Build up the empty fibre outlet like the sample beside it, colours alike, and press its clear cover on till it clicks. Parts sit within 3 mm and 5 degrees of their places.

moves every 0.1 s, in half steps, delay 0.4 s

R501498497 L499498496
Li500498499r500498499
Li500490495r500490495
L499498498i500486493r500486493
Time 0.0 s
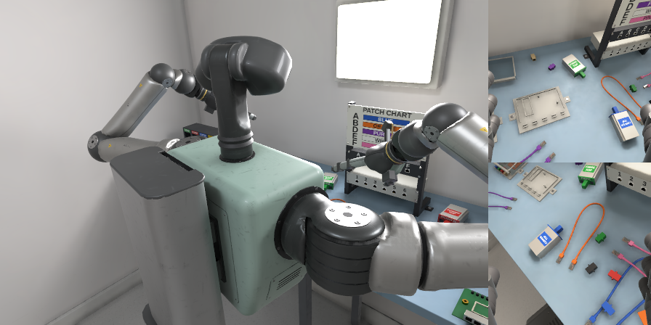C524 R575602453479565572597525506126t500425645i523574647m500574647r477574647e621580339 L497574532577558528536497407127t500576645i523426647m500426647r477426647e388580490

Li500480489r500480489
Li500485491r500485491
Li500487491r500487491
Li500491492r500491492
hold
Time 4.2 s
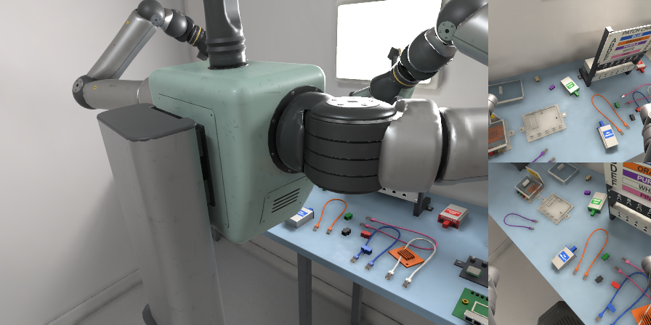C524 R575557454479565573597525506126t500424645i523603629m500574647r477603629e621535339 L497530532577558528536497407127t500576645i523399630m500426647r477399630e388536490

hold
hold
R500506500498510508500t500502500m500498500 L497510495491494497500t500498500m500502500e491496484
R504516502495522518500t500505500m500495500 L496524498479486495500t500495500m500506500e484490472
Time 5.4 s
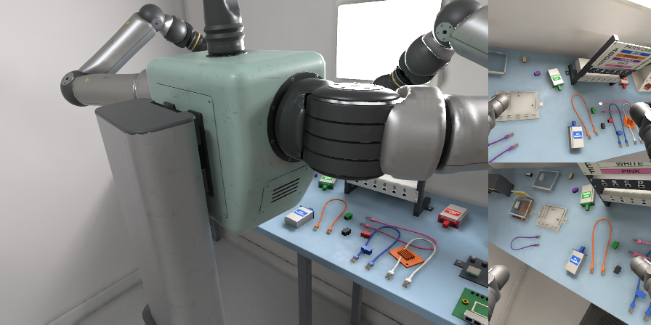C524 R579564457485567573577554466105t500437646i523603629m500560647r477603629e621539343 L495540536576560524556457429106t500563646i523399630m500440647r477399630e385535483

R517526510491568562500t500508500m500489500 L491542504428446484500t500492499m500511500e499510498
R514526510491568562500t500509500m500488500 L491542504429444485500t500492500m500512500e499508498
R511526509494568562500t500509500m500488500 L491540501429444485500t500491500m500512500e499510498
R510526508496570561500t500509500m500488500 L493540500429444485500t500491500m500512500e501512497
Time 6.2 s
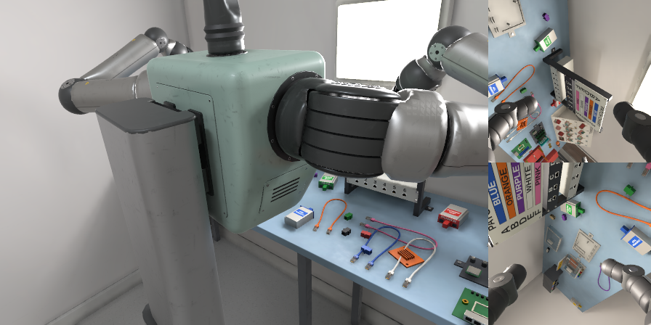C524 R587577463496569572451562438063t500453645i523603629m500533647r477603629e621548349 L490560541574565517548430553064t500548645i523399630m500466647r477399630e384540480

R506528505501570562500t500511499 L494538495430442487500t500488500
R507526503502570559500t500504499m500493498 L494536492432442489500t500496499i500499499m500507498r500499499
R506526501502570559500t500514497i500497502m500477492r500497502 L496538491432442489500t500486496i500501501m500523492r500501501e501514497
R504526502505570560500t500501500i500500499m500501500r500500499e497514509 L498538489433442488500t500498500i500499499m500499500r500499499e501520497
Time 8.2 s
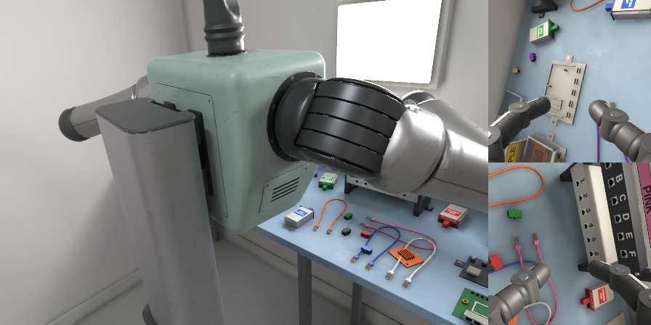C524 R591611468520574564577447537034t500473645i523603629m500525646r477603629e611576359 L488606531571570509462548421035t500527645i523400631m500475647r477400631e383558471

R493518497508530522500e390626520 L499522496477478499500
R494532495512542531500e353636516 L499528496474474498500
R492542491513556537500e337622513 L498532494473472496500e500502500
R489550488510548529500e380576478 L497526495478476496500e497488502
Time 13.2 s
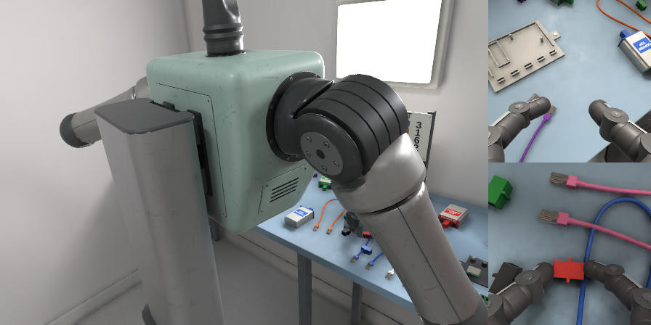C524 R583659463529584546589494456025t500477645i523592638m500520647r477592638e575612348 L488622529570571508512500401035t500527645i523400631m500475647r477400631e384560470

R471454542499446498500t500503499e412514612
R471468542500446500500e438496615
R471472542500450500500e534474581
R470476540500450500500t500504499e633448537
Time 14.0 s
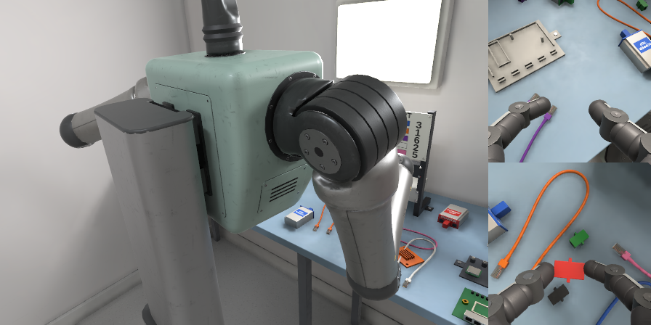C524 R572638480497583556598492517025t500477645i523590638m500520646r477590638e565613376 L487622529570571508512500401035t500527645i523400631m500475647r477400631e384560470

R480480524500470500500e537452536
R491484511500482500500e523468523
R498490501e511484512
R501496497501498502500
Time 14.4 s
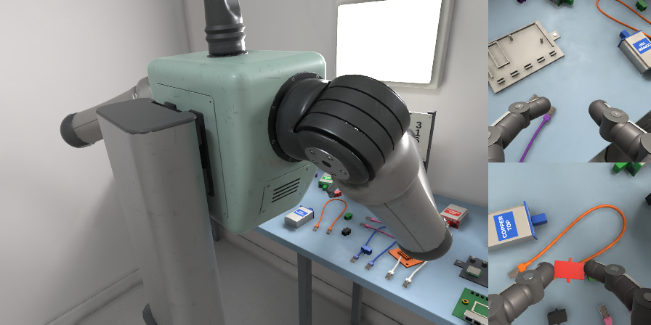C524 R565634489476584549584493554025t500478645i523589639m500520646r477589639e583599386 L488622529570571508512500401035t500527645i523400631m500475647r477400631e384560470

Rt500503499i500501499m500495499r500501499
R501500497500500500500
B500502501
B502509504
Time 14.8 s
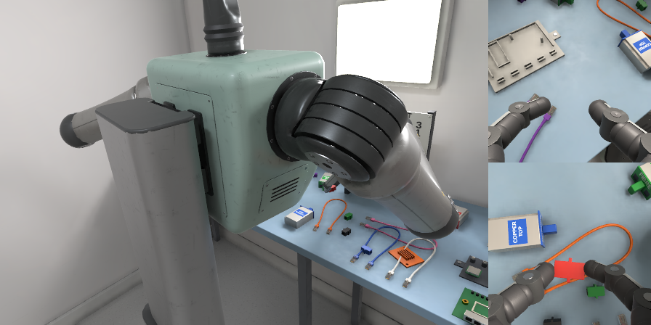C524 R564632491472584547579493561025t500478645i523589639m500520646r477589639e586594389 L488622529570571508512500401035t500527645i523400631m500475647r477400631e384560469

B504520508
B505532513
B506542517
B507549520
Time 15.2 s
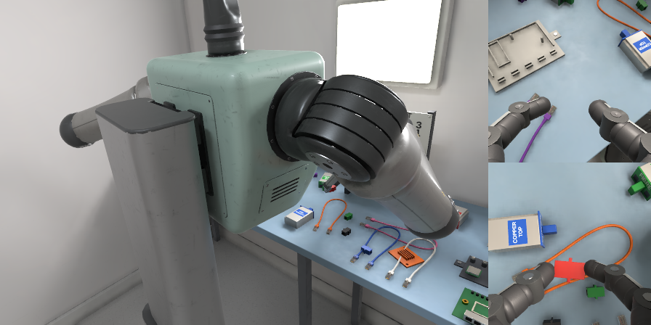C524 R563632492471584547579493561025t500478645i523590638m500520647r477590638e586594391 L486622529570571508512500401035t500527645i523400631m500475647r477400631e383560470

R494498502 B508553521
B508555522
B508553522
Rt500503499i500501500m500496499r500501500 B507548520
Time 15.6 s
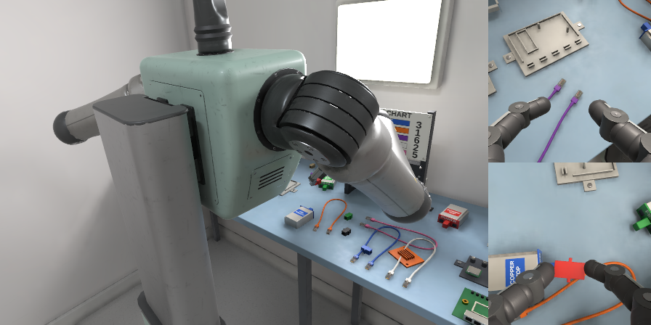C524 R550632511469584545576493565025t500478645i523590638m500520647r477590638e577594411 L471622545570571512517500401035t500527645i523400631m500475647r477400631e371560481

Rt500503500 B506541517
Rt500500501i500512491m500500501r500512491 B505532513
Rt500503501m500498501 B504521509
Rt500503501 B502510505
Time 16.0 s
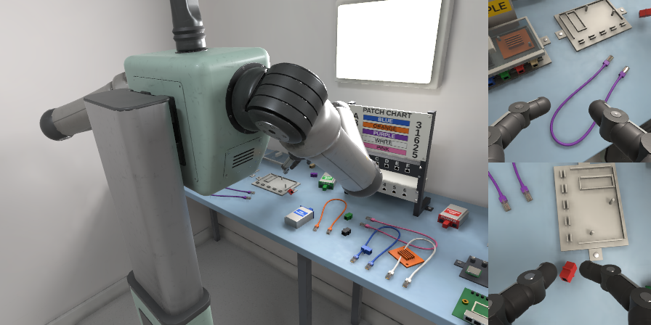C524 R529632537466584543571493570018t500480644i523590638m500516645r477590638e564594438 L449622565569571516523499403035t500527645i523400631m500475647r477400631e354560493

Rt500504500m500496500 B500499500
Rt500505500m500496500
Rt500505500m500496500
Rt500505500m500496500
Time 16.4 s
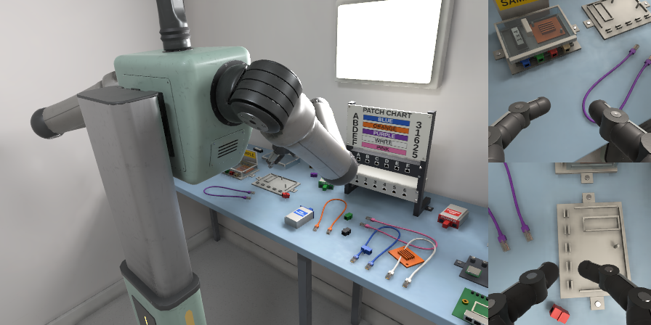C524 R520632547465584542569493572014t500482645i523601631m500514646r477601630e558594449 L439622573569571518526499404035t500527645i523400631m500475647r477400631e346560498

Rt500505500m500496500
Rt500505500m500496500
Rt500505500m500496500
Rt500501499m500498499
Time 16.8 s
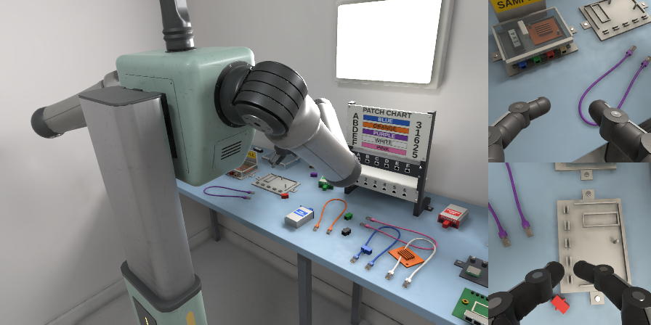C524 R522632545465584542570493572005t500487645i523602629m500510646r477602629e558594448 L441622571568571518526500403035t500527645i523400631m500475647r477400631e347560498

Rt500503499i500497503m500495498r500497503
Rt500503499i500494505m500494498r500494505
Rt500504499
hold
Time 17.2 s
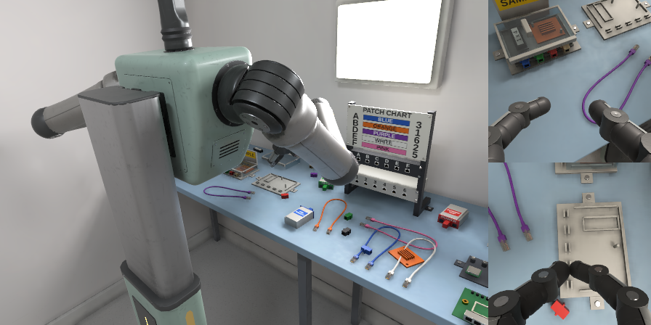C524 R521632546465584542569493572000t500491645i523602629m500507647r477602629e558594448 L440622572568571518526500403035t500527645i523400631m500475647r477400631e346560498

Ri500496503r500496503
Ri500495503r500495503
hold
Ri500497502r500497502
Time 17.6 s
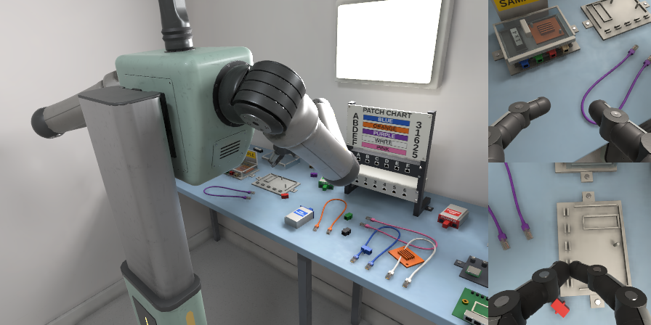C524 R521632546465584542570493572000t500492645i523597634m500506647r477597634e558594448 L440622572568571518526500403035t500527645i523400631m500475647r477400631e346560498

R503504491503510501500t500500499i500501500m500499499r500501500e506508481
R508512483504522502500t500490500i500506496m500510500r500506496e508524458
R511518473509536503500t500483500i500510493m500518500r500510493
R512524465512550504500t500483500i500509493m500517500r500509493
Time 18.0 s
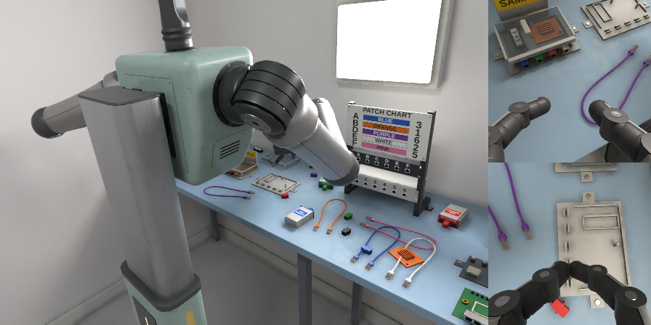C524 R521632546465584542570493572000t500492645i523592637m500506647r477592637e558594448 L440622572568571518526500403035t500527645i523400631m500475647r477400631e346560498

R514530461513558501500m500512500
R516536460512562499500
R514544464509558499500e479534403
R511550470506548498500e504512424
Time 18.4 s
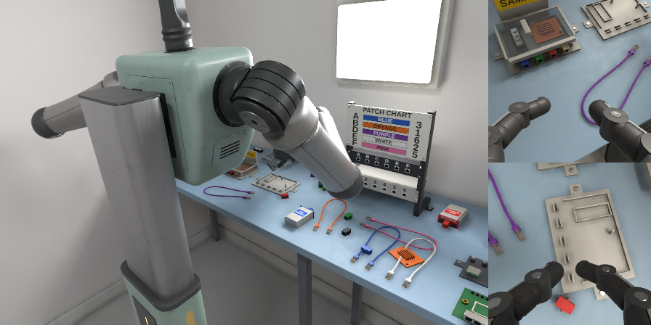C524 R523635542474581552583492555017t500482645i523598633m500517646r477598633e559600440 L440622572568571518526500403035t500527645i523400631m500475647r477400631e346560498

R510548479503534498500
R507542485503520498500
R504524492503510498500
hold
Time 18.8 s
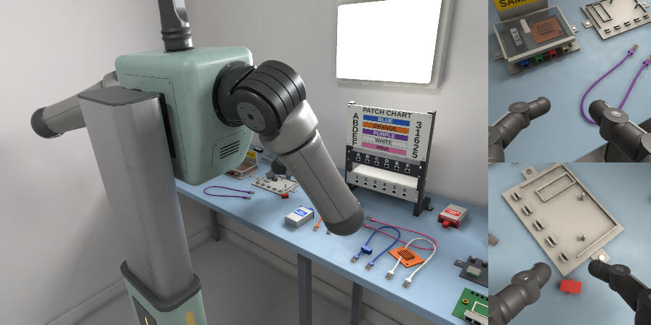C524 R527646534502577564599489510034t500474645i523602630m500525646r477602630e553611415 L440622572569571518526500403035t500527645i523400631m500475647r477400631e347560498

R499498498
hold
hold
R501508497
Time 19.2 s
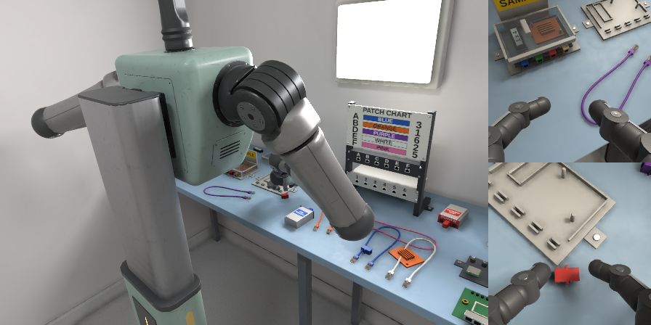C524 R528652532510576564599488500034t500473645i523602630m500525646r477602630e556610412 L440622572568571518526500403035t500527645i523400631m500475647r477400631e347560499

R501518497
R501526497
R501528497
R498524497
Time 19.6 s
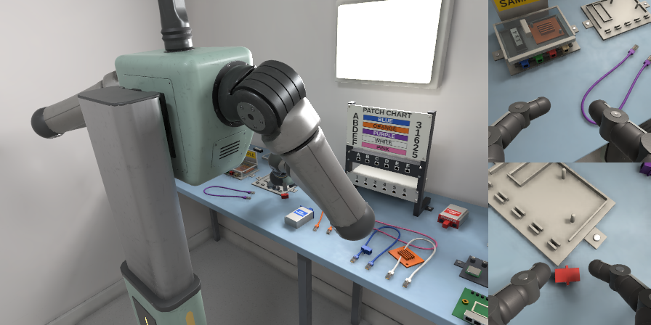C524 R528652532510576564599487500034t500473645i523602630m500525646r477602630e556610412 L440622572568571518526500403035t500527645i523400631m500475647r477400631e347560498

R501518497
R501510497
hold
hold
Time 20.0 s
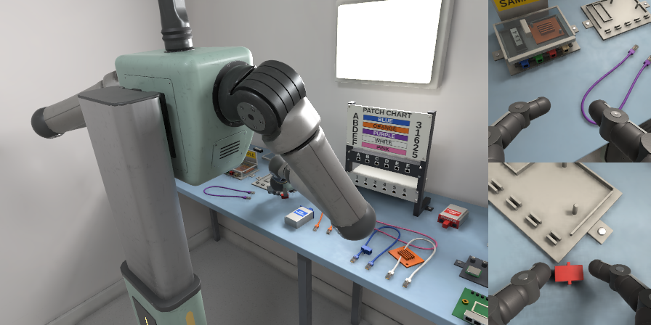C524 R528658532510576564599487500034t500473645i523602630m500525646r477602630e557609412 L440622572568571518526500403035t500527645i523400631m500475647r477400631e347560498

Rt500503500m500498500
Rt500505500m500495500
hold
Rt500505500m500495500
Rt500505500m500495500
Rt500501499m500497499
Rt500503499i500498502m500494498r500498502
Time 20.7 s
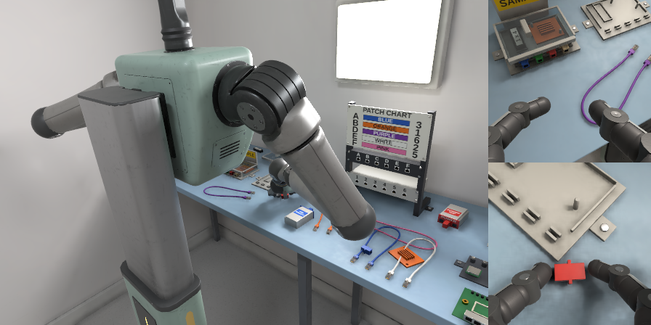C524 R528660532509576564599487500029t500476645i523602630m500522646r477602630e557609411 L440622572568571518526500403035t500527645i523400631m500475647r477400631e347560498

Ri500496504r500496504
Rt500505499i500495504m500493498r500495504
Ri500495504r500495504
hold
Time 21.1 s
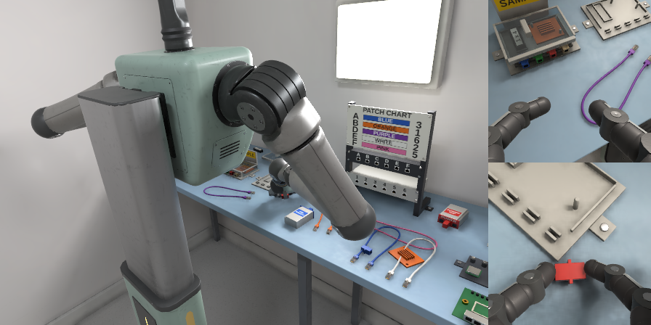C524 R528660532509576564599487500025t500478645i523602630m500521647r477602630e557609411 L440622572568571518526500403035t500527645i523400631m500475647r477400631e347560498

Ri500495503r500495503
hold
R501492497i500496503r500496503
R499472498500498500500i500496503r500496503e502498503
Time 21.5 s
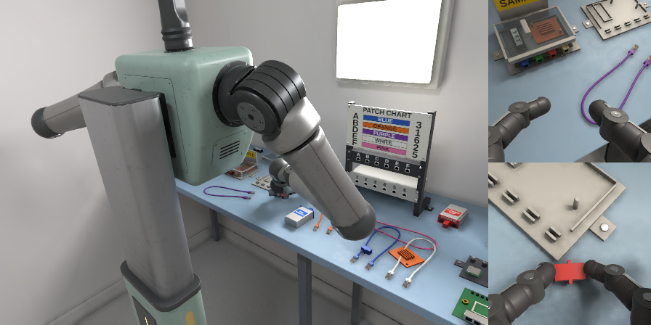C524 R528660532510576564599487500024t500478645i523595635m500520646r477595635e557609411 L440622572568571518526500403035t500527645i523400631m500475647r477400631e347560498

R495454503500492500500e497500507
R490444517500478500500e491504518
R485450527500464500500e488502535
R480464538500452500500e499492554
R476482543498444501500e510480571
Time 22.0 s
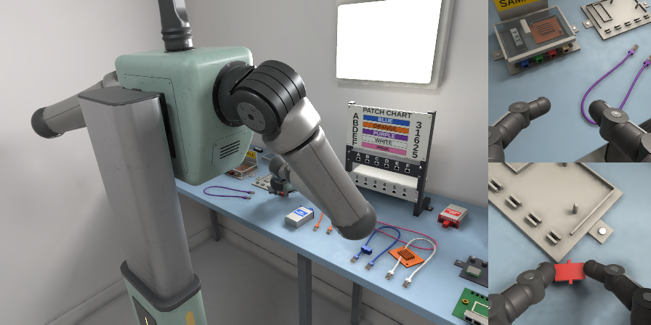C524 R528654533508576565599487503024t500478645i523590639m500520646r477590639e557609412 L440622572568571518526500403035t500527645i523400631m500475647r477400631e347560498

R475498544498442501500e513472576
R475510541498444501500e512468574
R479522534500454500500e506470566
R484528526500466500500
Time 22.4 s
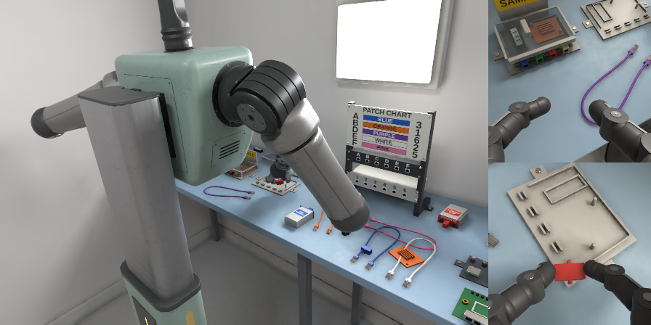C524 R523647541486576563592487536024t500478645i523589640m500520646r477589640e557608423 L440622572568571518526500403035t500527645i523400631m500475647r477400631e347560499

R490528517500478500500
R496522508500486500500
R498512501
hold
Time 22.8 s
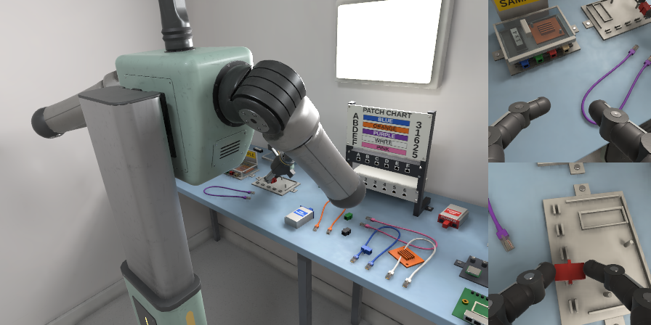C524 R518651549465576554574488566024t500478645i523589640m500520646r477589640e558602437 L440622572568571518526500403035t500527645i523400631m500475647r477400631e347560498

hold
hold
R501502497502500499500
R499506496
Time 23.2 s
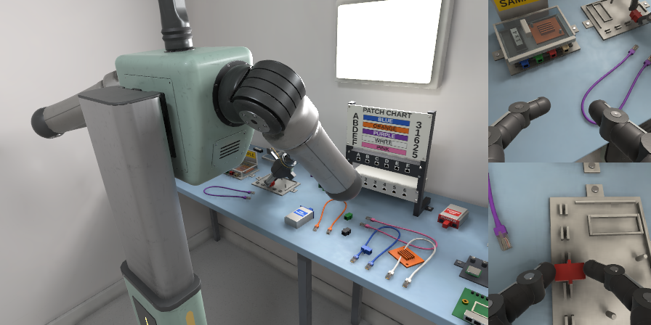C524 R517655551461576552570488570024t500478645i523589640m500520646r477589640e558601439 L440622572568571518526500403035t500527645i523400631m500475647r477400631e346560498

R499508496501500497500
R501506497
R499508498
R499510498
R501506497
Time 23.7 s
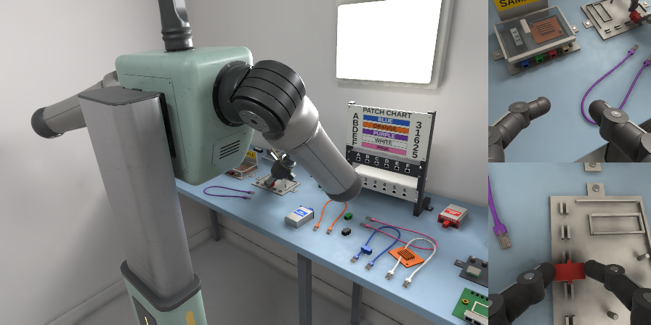C524 R517656550462576552570487570024t500478645i523589640m500520646r477589640e557601439 L440622572568571518526500403035t500527645i523400631m500475647r477400631e346560498

hold
hold
hold
Rt500502499m500497499
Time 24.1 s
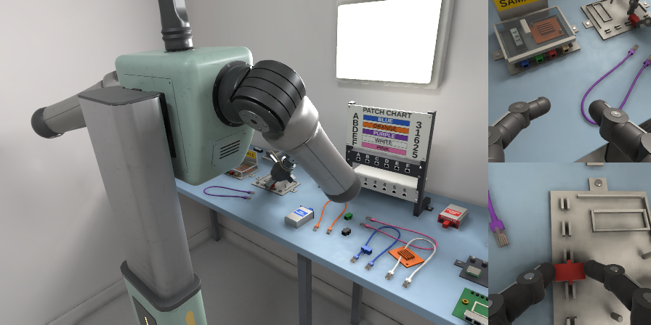C524 R517658550462577552570487570024t500478645i523589640m500520646r477589640e557601439 L440622572568571518526500403035t500527645i523400631m500475647r477400631e346560498

Rt500501500m500499500
Rt500499500m500501500
Rt500499500
Rt500498500m500501500
Rm500501500
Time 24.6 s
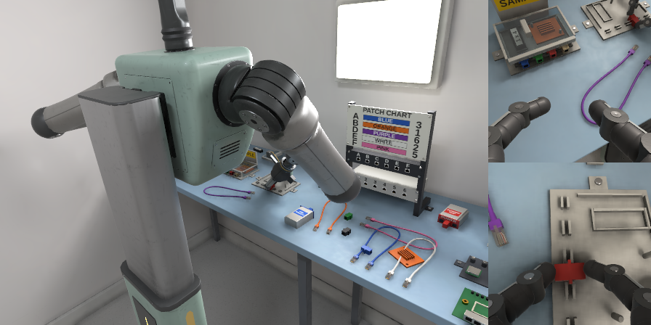C524 R517658550462577552570487570025t500478645i523589640m500521647r477589640e557601439 L440622572568571518526500403035t500527645i523400631m500475647r477400631e346560498

Rt500496500m500503500
Ri500502498r500502498
Ri500508494r500508494
Ri500511492r500511492
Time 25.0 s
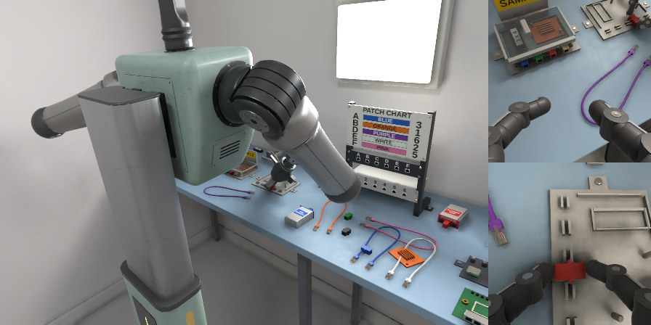C524 R517658550462577552570487570028t500476645i523589640m500522647r477589640e557601439 L440622572568571518526500403035t500527645i523400631m500475647r477400631e346560498

R501486494501502502500
R503466491501504502500i500507495r500507495
R513456474502510503500
R526454450505520504500i500502498r500502498
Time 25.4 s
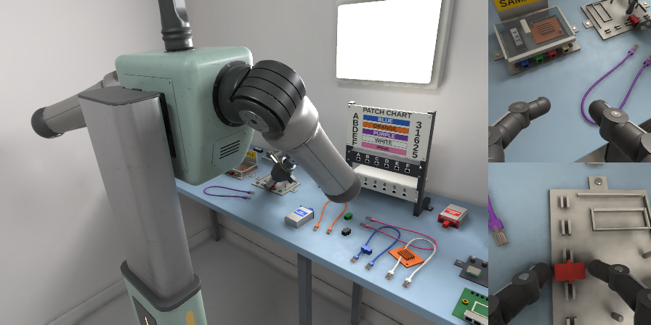C524 R517658550462577552570486570033t500473645i523595635m500525647r477595635e557601439 L440622572568571518526500403035t500527645i523400631m500475647r477400631e346560498

R538460428504530502500i500501499r500501499
R546468415504536502500i500502498r500502498e520518394
R547478409504538502500i500503497r500503497e514512386
R549484408504540502500e506508385
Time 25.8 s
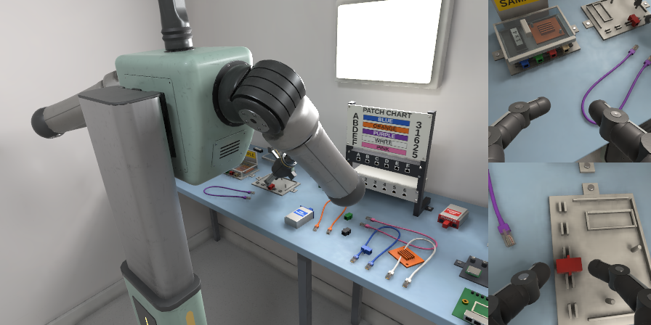C524 R519651547464575555574487566034t500473645i523601630m500525647r477601630e558602435 L440622572569571518526499403035t500527645i523400631m500475647r477400631e346560498

R550488410501540502500i500503497r500503497e498502387
R550492410501542502500e495494390
R553492410503542501500
R554496412502542499500
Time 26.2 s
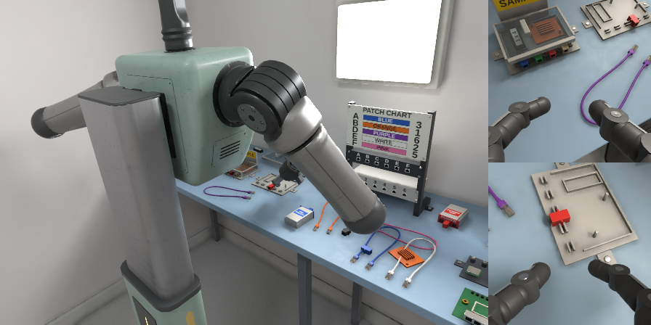C524 R531644526483573566591487539034t500473645i523600631m500525647r477600631e562606406 L440622572569571518526500403035t500527645i523400631m500475647r477400631e346560498

R557498417500542500500
R562498421500544500500e491472416
R564500427500544500500e493470427
R569502431500544500500e492472440
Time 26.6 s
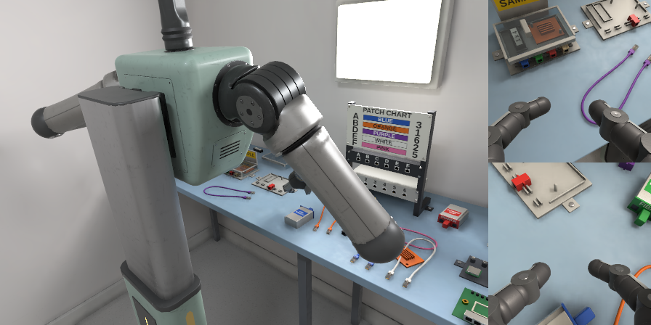C524 R543643507504573569599487508034t500473645i523600631m500525647r477600631e560604382 L440622572569571518526500403035t500527645i523400631m500475647r477400631e347560499

R572502431500544500500e495474450
R576504431498544501500e498474458
R572506429498542501500e498472462
R568508422497540499500e498470462
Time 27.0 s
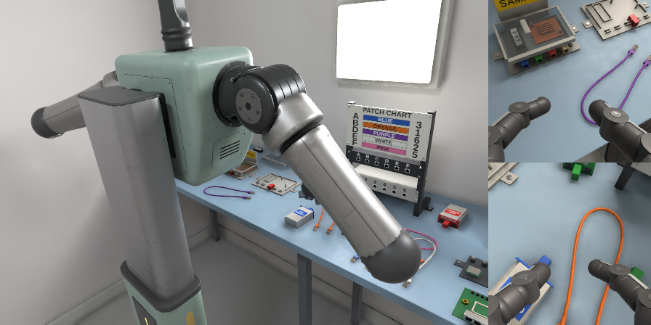C524 R557643491525573563596488476034t500473645i523600631m500525647r477600631e559597365 L440622572569571518526500403035t500527645i523400631m500475647r477400631e347560499

R548512414497538499500e498470462
R521512403498534501500
R502514401498528501500
R496518410498526501500
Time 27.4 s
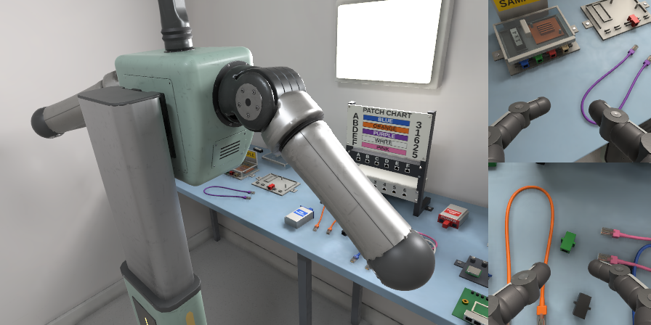C524 R573645474543574551584488447034t500473645i523600631m500525647r477600631e558591356 L440622572568571518526500403035t500527645i523400631m500475647r477400631e347560499

R499520428498522501500
R506518452497516499500
R508514473497510499500
R505508489500506500500
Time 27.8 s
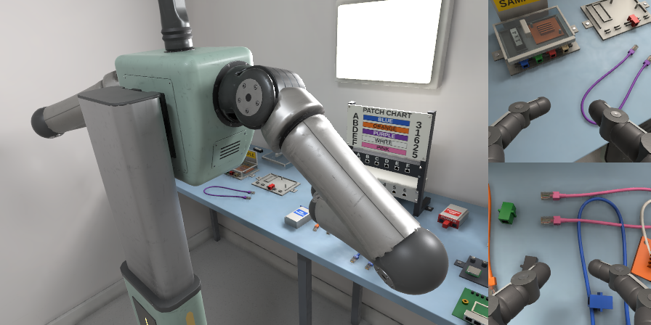C524 R576648454552576539570489429034t500473645i523600631m500525647r477600631e556585348 L440622572569571518526500403035t500527645i523400631m500475647r477400631e347560499

hold
hold
hold
hold
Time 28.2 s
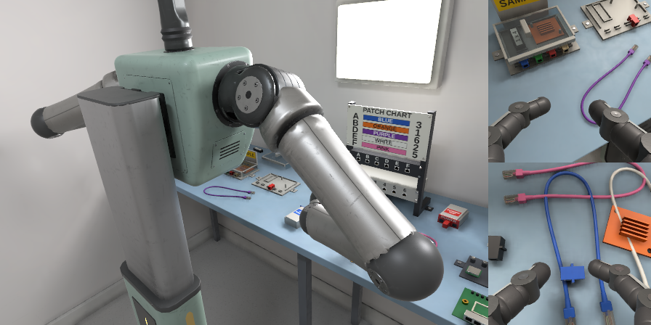C524 R577651446555576534563488424034t500473645i523600631m500525647r477600631e554585346 L440622572568571518526500403035t500527645i523400631m500475647r477400631e347560499

hold
R500502500
hold
R500500500
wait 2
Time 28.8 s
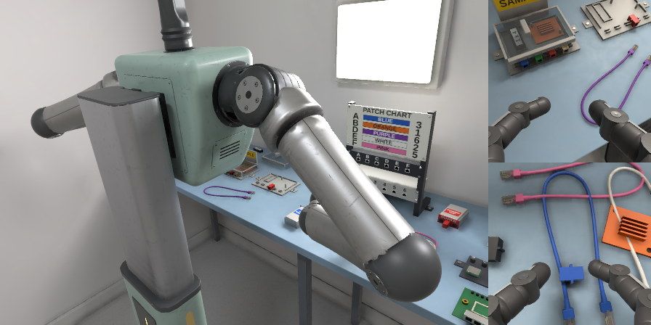C524 R577651447555576534563488423034t500473645i523600631m500525647r477600631e553585346 L440622572568571518526500403035t500527645i523400631m500475647r477400631e347560499

R503506498500494500500
R505514494500488500500
R504526492500490500500
R501534494500494500500
R499532498
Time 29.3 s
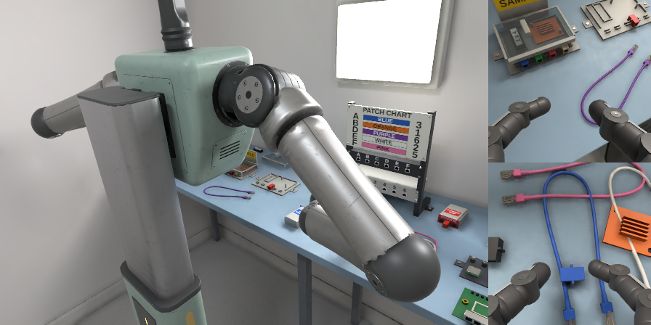C524 R577652447555576535564488424034t500473645i523600631m500525647r477600631e554584346 L440622572568571518526500403035t500527645i523400631m500475647r477400631e347560499

R499522498
R499512498
hold
hold
